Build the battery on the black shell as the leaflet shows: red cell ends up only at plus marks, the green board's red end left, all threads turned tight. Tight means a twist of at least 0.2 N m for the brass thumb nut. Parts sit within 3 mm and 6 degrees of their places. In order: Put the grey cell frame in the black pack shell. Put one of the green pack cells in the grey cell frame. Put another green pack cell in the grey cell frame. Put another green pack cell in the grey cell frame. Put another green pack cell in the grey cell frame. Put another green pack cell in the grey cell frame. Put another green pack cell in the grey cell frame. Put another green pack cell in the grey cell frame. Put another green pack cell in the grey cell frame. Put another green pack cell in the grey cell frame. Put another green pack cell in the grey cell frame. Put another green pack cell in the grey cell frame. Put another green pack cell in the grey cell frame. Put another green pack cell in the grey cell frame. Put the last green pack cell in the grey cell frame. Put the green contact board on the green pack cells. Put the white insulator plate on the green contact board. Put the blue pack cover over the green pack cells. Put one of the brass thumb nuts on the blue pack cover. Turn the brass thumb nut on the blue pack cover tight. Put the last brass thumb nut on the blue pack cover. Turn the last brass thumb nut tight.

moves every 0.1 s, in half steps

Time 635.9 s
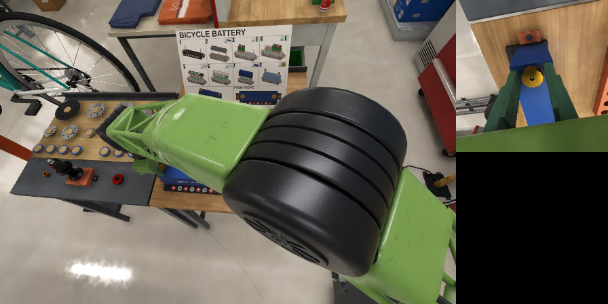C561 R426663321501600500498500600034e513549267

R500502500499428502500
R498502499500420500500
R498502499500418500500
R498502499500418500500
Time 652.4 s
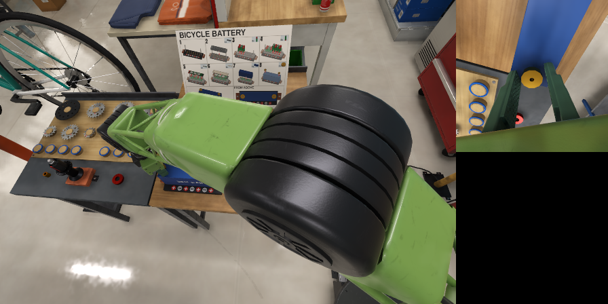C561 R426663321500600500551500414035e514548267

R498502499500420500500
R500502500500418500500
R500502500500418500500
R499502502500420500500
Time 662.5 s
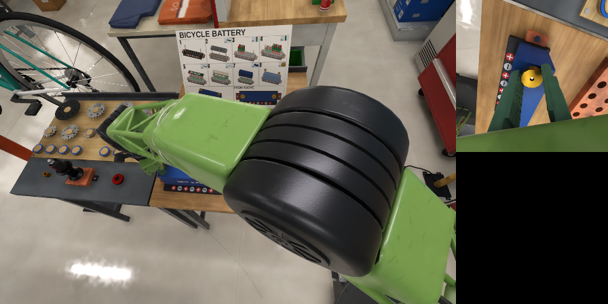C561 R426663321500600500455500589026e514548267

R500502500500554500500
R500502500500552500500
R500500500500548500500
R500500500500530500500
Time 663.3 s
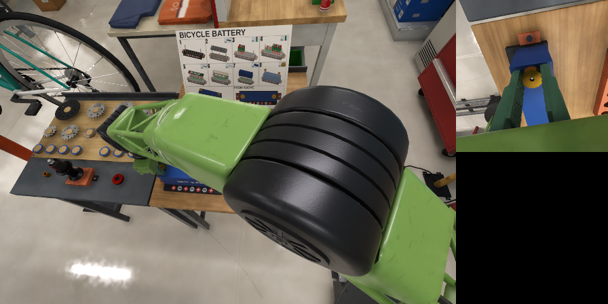C561 R426663321500600500502500600025e514548267

hold
hold
R499500502
R499492502
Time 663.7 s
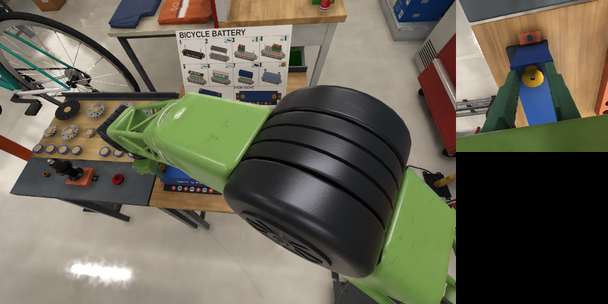C561 R426663321500600500503500600036e514548266

R500480500
R500458500
R500440500500500500524
R500428500
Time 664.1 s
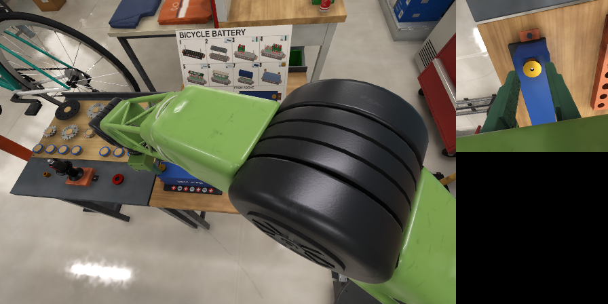C561 R426655321500600500503500600037e516545265

R500424500
R500436500
R500450500
R500466500
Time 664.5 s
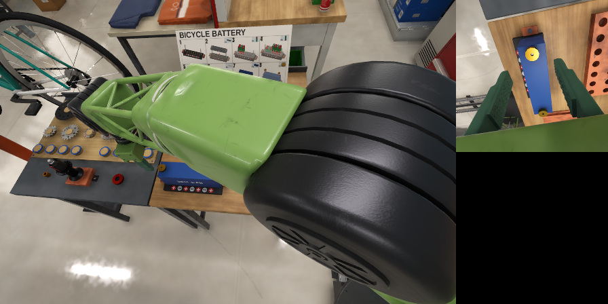C561 R426641321500600500503500600060e519540263

R500480500
R500492500
hold
hold
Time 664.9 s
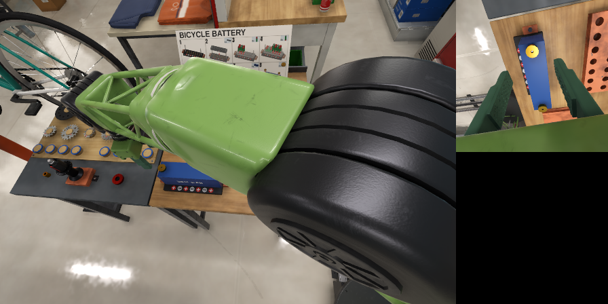C561 R426638321500600500503500600060e519540263

R500500500
hold
hold
hold
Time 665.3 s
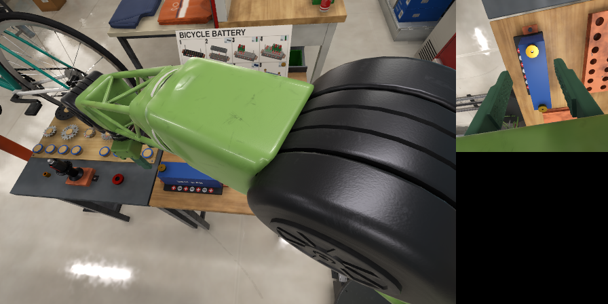C561 R426638321500600500503500600060e519540263

hold
hold
hold
hold
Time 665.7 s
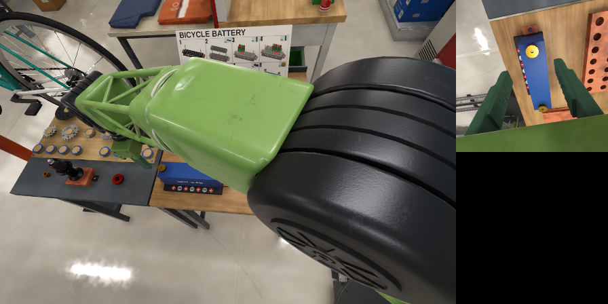C561 R426638321500600500503500600060e519540263

done
